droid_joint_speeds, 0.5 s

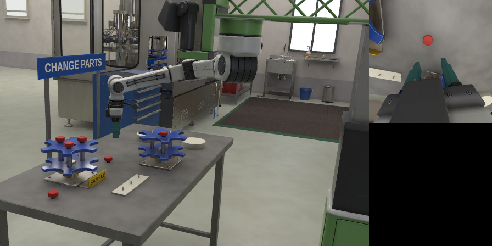R joints 54 83 -104 87 85 -76 9, 894 -180 134, -1 1 -100, 42 -91 -1, 50. Torso joints 544. Base. Camera 60 1253 604, 33 -91 -24, -94 -35 5

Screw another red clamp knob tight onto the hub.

[-0.27, -0.17, -0.14, -0.45, -0.02, 0.21, -1.63, 0.47, 0.000, 0.000, 0.000, 0.000]
